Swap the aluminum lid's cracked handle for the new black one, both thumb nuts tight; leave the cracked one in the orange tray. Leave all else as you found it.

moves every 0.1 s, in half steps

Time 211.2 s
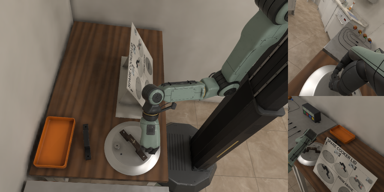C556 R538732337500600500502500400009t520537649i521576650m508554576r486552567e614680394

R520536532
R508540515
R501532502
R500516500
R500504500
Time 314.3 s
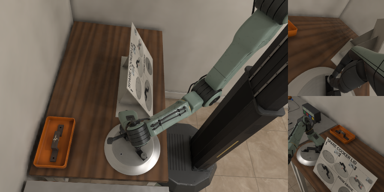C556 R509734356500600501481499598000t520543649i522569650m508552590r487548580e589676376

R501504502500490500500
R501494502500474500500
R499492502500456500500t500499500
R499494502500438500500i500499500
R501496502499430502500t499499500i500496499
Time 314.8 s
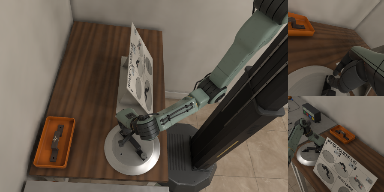C556 R509733356501600500450500587001t520543649i521574651m508552590r487548580e597679382

R502498501499428502500
R500500500499428502500
R500500500499428502500i500499500
R499498502499432502500
R500498500499436504500
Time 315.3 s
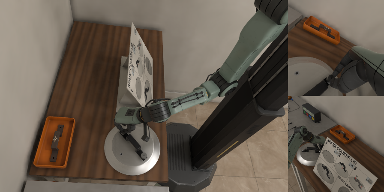C556 R509732356501600501407501536000t519543649i521570650m508552590r487548580e612680393

R500500500497440503500
R500500500498444501500
R499500502500448500500
R499506502500452500500
R500516500498458501500
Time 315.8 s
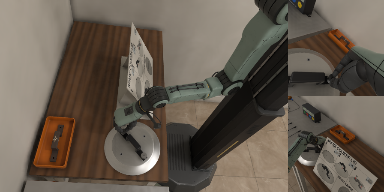C556 R509733356500600500402500480000t519543649i521570650m508552590r487548580e618680395

R500518500498484501500
R504514501500518500500
R504514501501542498500t500501500
R504514501501550496500
R502512501501552498500t501501500i500501501
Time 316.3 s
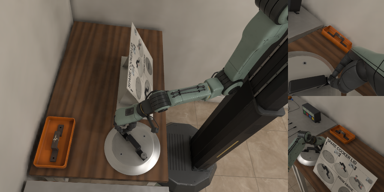C556 R509734356499600499400499499000t519543649i522569650m508552590r487548580e618680396

R502512501501554498500i500502501
R504512501501556496500
R502514501501562496500
R502514501502568499500
R502514501503572497500i499503501
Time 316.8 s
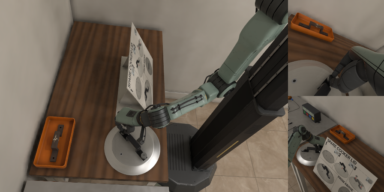C556 R509734356498600500418499558000t519543649i522568650m508552590r487548580e609680392

R502514501501580496500
R502514501501588496500t502501500
R502514501501590496500i499504501
R500512500501578496500
R499512502501544496500
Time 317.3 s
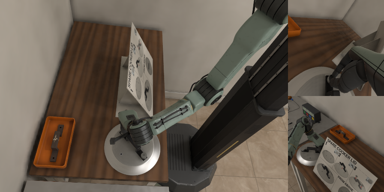C556 R509734356499600500475500597000t520543649i522568650m508552590r487548580e591677378

R501512502501516498500i499505501
hold
hold
Ri499506501
R500508500502494499500
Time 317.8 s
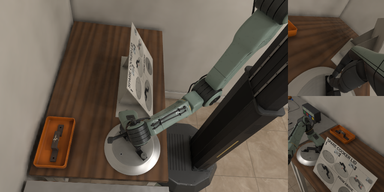C556 R509734356499600500481500598000t520543649i522568650m508552590r487548580e589676377

R499498502502480499500t500500499
R499492502500462500500
R499492502500442500500t499499500i500501501
R499494502499430502500i500497500
R502498501499428502500
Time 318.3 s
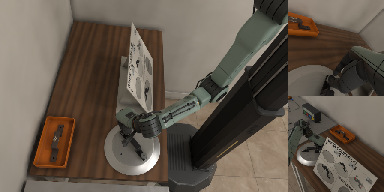C556 R509733356501600500436500577000t520543648i521572651m508552590r487548580e599679384

R502500501499428502500i500497499
R500500500499428502500
R498498499499430504500
R500498500499434504500
R501498502498440501500
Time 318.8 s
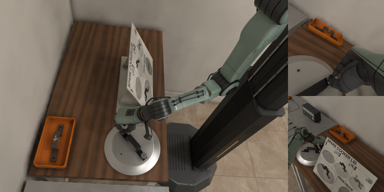C556 R509733356500600501402500522000t520543649i521570650m508552590r487548580e614680394

R499500502498444501500
R498500499499446502500
R500502500499450502500
R502514501498458499500
R501518502498474499500
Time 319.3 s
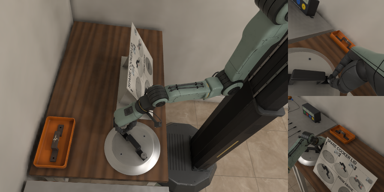C556 R509734356500600500403500476000t520543649i522569650m508552590r487548580e619680395

R502514501500506500500
R502514501501536498500
R502514501501548498500
R502512501501552498500
R504512501501554498500t500501500
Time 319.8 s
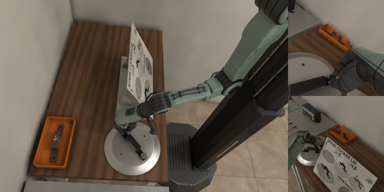C556 R508734356499600499401499511000t519542649i522569650m508552590r487548580e617680396

R502512501501556498500i500502501
R502512501503560497500
R502512501503566497500t501501500
R502512501501572498500
R502514501501578498500i499503501
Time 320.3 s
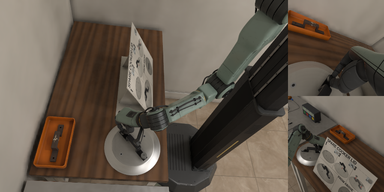C556 R509734356498600499425499566000t519543649i522568650m508552590r487548580e607680390

R502514501501586496500
R500512500501590496500
R500512500501584496500i499504501
R499512502501556496500t502501500
Ri499505501
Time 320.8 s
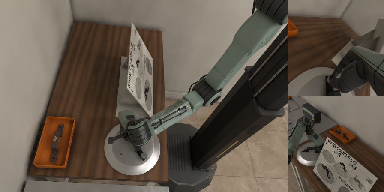C556 R509734356499600500480500598000t519543649i522568650m508552590r487548580e590677377

Rt502501500
R502512501
Ri499506502
hold
R501508502502498501500
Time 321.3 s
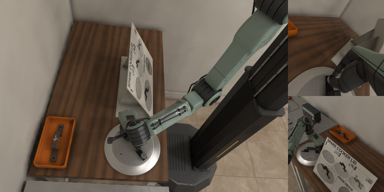C556 R509734356500600500480500598000t520543649i522568650m508552590r487548580e589676377

R501500502502484501500i499506502
R499492502500466500500
R499492502500446500500i499505501
R499496502500432500500t499500500i500499499
R502498501499428502500t499499500i501496499
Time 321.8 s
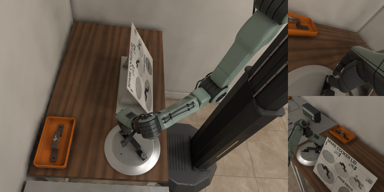C556 R509733356501600500444500583000t520544649i521574652m508552590r487548580e598679384

R502498501499428502500i501496499
R500500500499428502500
R500500500499430502500
R500498500499434502500
R500498500498438501500
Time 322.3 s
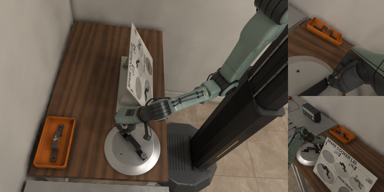C556 R509732356501600501405500530000t520543649i522570651m508552590r487548580e613680394

R500500500498442501500
R499502502498446501500
R499502502498450501500
R502510501499456502500
R500518500499468502500
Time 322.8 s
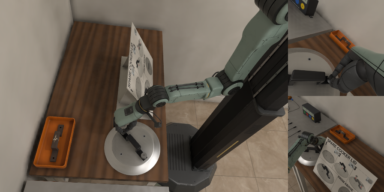C556 R509734356499600500403499477000t520543649i522569650m508552590r487548580e619680395

R500516500500500500500
R504514501501532498500
R504514501501546498500t500501500
R502514501501552498500i499502500
R502512501501554498500
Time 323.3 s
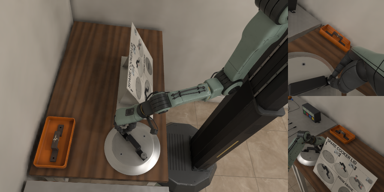C556 R508734356498600499400499509000t519542649i522568650m508552590r487548580e618680396

R504512501501556498500
R502512501501558496500
R501512502501564496500t501501500i499502501
R501512502501570498500
R502512501501578498500
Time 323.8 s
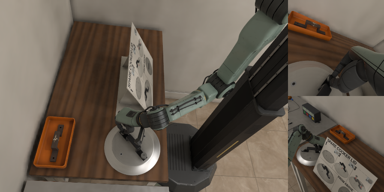C556 R509734356498600499423499564000t519543649i522568650m508552590r487548580e608680391

R502512501501584496500t501501499i499503501
R500514500501588496500i499503501
R500514500503588497500
R502512501503562497500t501501500i499504501
R502512501501528496500i499505501
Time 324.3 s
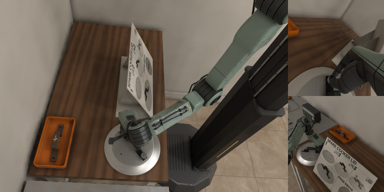C556 R509734356499600500478499598000t520543648i522568650m508552590r487548580e590677377

hold
Rt501500501
Ri499505502
Rt501499501i499506502
R501504502501488498500t500498500
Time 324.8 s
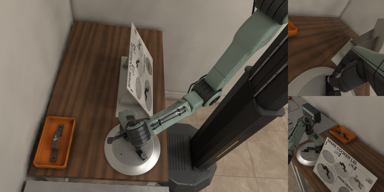C556 R509734356499600500481500598000t520544649i522568650m508552590r487548580e589676377

R501494502500472500500
R499492502500454500500
R499494502500438500500i500501500
R502496501499430502500t499500500i500497499
R502498501499428502500
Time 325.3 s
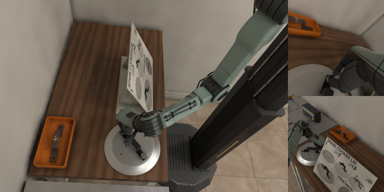C556 R509733356501600500432501574001t520542649i521572651m508552590r487548580e600679385

R500500500499428502500i500497499
R500500500499428504500
R499500502499432504500i500499500
R499498502499436502500
R500498500499440502500
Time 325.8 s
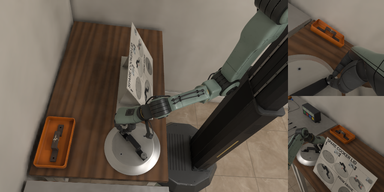C556 R509733356501600501403500523000t519542649i521570651m508552590r487548580e614680395

R500500500498446501500
R500500500498448501500
R499506502499452502500
R501518502500460500500
R502518501498486499500
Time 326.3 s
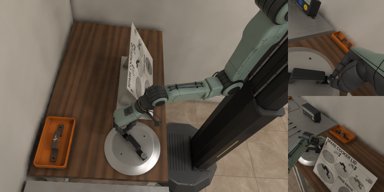C556 R508734356499600500403499475000t519542649i522569650m508552590r487548580e618680395

R502514501498522499500
R504514499501544498500t500501500
R504514499501550496500
R502512501501552498500
R501512502502554499500i500502500
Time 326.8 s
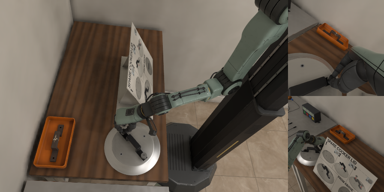C556 R508734356499600499401499510000t518542649i522568650m508552590r487548580e617680396

R502512501502556499500
R502512501501562496500t501501500
R502512501501568496500t502501500
R502512501501574498500i499502501
R501512502501582498500
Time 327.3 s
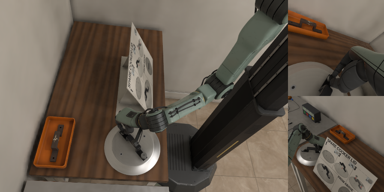C556 R509734356498600499429500570000t519543649i522569650m508552590r487548580e606680389

R499512502501588496500
R500512500503590497500i499503501
R500512500503576497500i499504501
R499512502503542497500t502501499
hold
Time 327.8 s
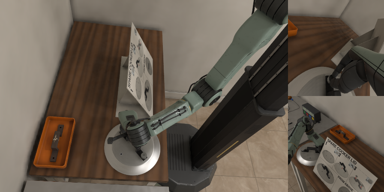C556 R509734356500600500481500598000t518542648i522568650m508552590r487548580e589676377

Ri499505502
Rt503501500
R502508501500496500500i499506502
R500498500500480500500
R499492502500462500500i499507501
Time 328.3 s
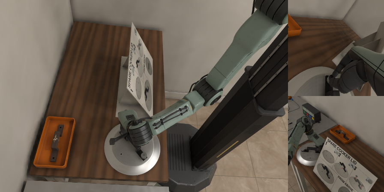C556 R508733356500600500470500595000t522543648i521572651m508552590r487548580e591677378

R499492502500446500500t499500500
R501496502499434502500t498500500i500499499
R502498501499428502500i501496499
R500498500499426502500
R500500500499428502500
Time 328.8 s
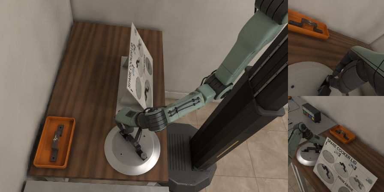C556 R509733356501600500418500558000t520543648i522570650m508552590r487548580e605680389

R500500500499430502500i500499500
R500498500499434502500
R499498502497438503500
R499500502498444501500
R500500500499448502500
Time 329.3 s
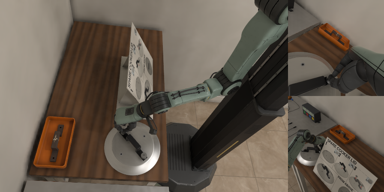C556 R509733356500600500400500502000t520543648i522569650m508552590r487548580e617680395

R500502500499450502500
R501512502500456500500
R501518502498470499500
R500514500498502499500
R504514501501534498500
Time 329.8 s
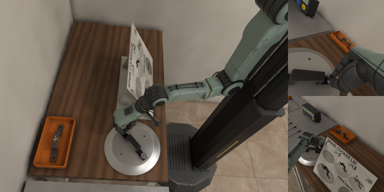C556 R508734356499600499402499482000t519543648i522568650m508552590r487548580e618680395

R504512499501548498500t500500501i499502501
R502512501501552498500
R502512501501554498500
R502512501502556499500t501499500i499503500
R502514501502560499500i499503501
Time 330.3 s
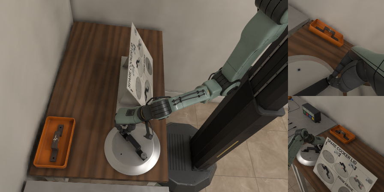C556 R509734356499600499403499526000t519544649i522568650m508552590r487548580e615680395

R502514501501566498500i499503501
R500512500501570498500t502499500
R500514500501576496500i499504501
R500514500501584496500t502499500i499505501
R500512500501590498500
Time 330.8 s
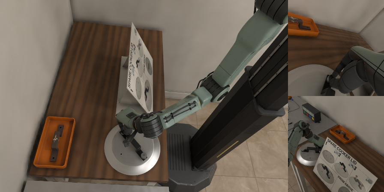C556 R509734356499600499449500586000t519542648i522567650m508552590r487548580e600679385

R500512500502588499500i499506501
R500512500503558497500i499507501
R500512500501524496500t502500501
R499510502501506498500i499507502
hold
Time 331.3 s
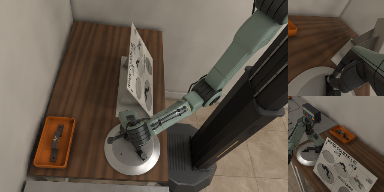C556 R509734356500600500481500598000t519543649i522569649m508552590r487548580e589676377

hold
R499504502500488500500i499507502
R498494501500472500500t503498500
R498492501502454501500t502498500i499507502
R500494500502438501500t500499500i500499500
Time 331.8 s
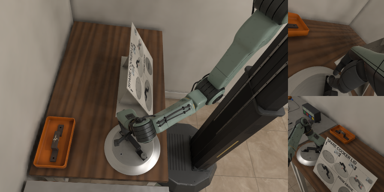C556 R508733356501600500455500589003t522542649i521575652m508552590r487548580e594678380

R502496501499430502500t498501500i500496499
R502498501499428502500i501495499
R502500501499428502500
R500500500499428502500
R499498502499432504500
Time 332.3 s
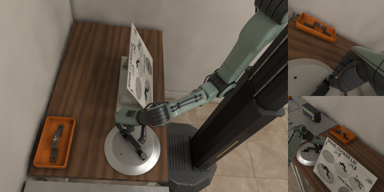C556 R509733356501600501409500540000t520543649i522570651m508552590r487548580e609680392

R499498502497436503500
R499498502498440501500
R500500500499444502500
R500500500499448502500
R500506500499454502500
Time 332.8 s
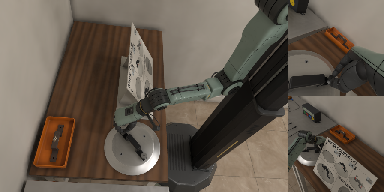C556 R509733356500600500401500487000t520543649i522570651m508552590r487548580e618680396

R501516502498460499500
R501518502498486499500
R502514501500522500500
R504514501501542498500
R504514501501550498500
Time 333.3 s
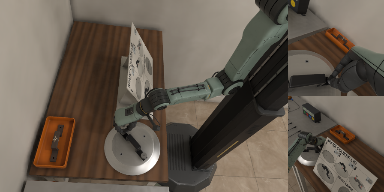C556 R508734356499600499400499495000t519543649i522569650m508552590r487548580e618680396

R502514501501554498500i499501500
R502512501502554499500
R501512502503556497500
R501512502501562496500
R501512502501568498500t501500499
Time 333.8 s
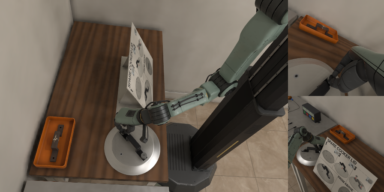C556 R508734356499600499412500548000t519543649i522569650m508552590r487548580e611680393

R502514501501574498500
R502512501501582498500
R502512501503588497500
R502512501503590497500t501500500i499502501
R502512501501576496500
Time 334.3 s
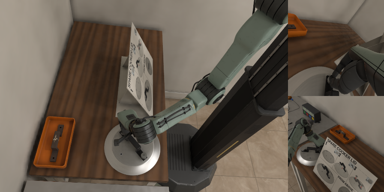C556 R508734356498600500470500596000t519543648i522568650m508552590r487548580e594678380

R502512501501540496500t501500501i499503501
hold
R504512501501502498500i499504501
Ri499505501
R504512501501502498500
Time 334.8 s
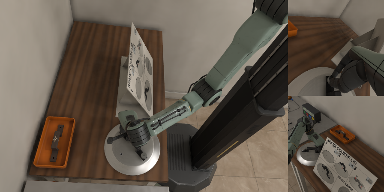C556 R508734356499600500480500598000t520543649i522568650m508552590r487548580e589676377

hold
R502504501501492498500i499505502
R502494501501476498500
R501492502500458500500t499498501
R501494502499440502500t499499500i500501500
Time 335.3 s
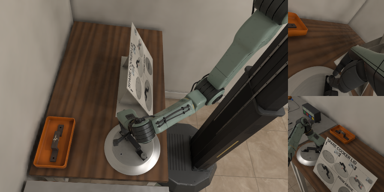C556 R508733356501600500458500591001t520542649i521573652m508552590r487548580e593678380

R502496501499430502500i500497499
R502498501499428502500
R500498500499428502500
R500500500499428502500
R499500502499430504500i500499500
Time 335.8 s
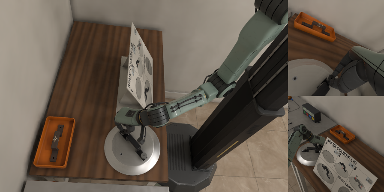C556 R509733356501600501410501543000t520542649i521570651m508552590r487548580e609680391

R499498502499436504500
R499498502499440502500
R500500500498444501500
R500500500498448501500
R500504500499452502500
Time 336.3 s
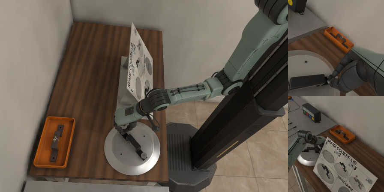C556 R509733356500600500401500489000t520542649i521570651m508552590r487548580e618680396

R500514500500458500500
R499518502
R501514502498514499500i500501500
R504514501501540498500t500501500i500502500
R504514501501550498500
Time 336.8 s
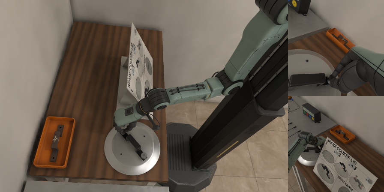C556 R508734356499600499400499494000t519542649i522568650m508552590r487548580e618680396

R502512501501552498500
R502512501501554498500i500502501
R502512501502556499500
R502512501502560499500i499503501
R502512501501566498500
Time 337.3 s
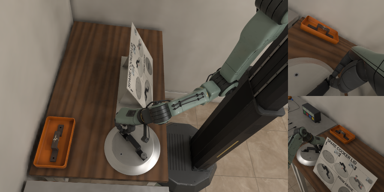C556 R509734356498600499411499545000t519543649i522568650m508552590r487548580e612680393

R502512501501574496500
R500512500501580496500
R500512500501586496500i499504501
R502512501501590496500
R500512500502582499500
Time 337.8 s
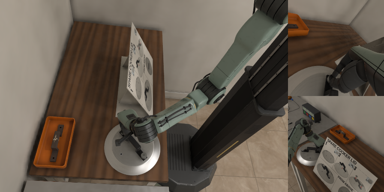C556 R509734356499600499468500595000t519543649i522568650m508552590r487548580e595678381

R499512502502548499500t502501500
Rt502501499i499505501
R501512502501504498500
R501512502501502498500i499506501
hold
